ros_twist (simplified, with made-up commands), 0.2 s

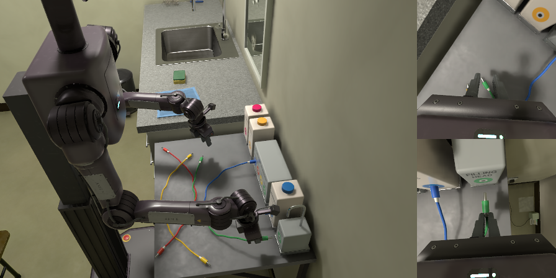R 522 -281 68, 26 0 -97, -2 -100 0, 7. L 408 196 95, 22 13 -97, 53 -85 1, 26. Base. Camera 337 -855 1057, 6 74 -67, 99 -12 -5

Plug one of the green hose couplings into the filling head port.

right_twist: {linear: {x: 0.043, y: -0.006, z: -0.027}, angular: {x: 0.01, y: -0.02, z: 0.05}}
right_gripper: {position: 0.000}
left_twist: {linear: {x: -0.007, y: 0.013, z: -0.032}, angular: {x: -0.01, y: 0.00, z: 0.12}}
left_gripper: {position: 0.026}
cmd_vel: {linear: {x: 0.000, y: 0.000}, angular: {z: 0.00}}
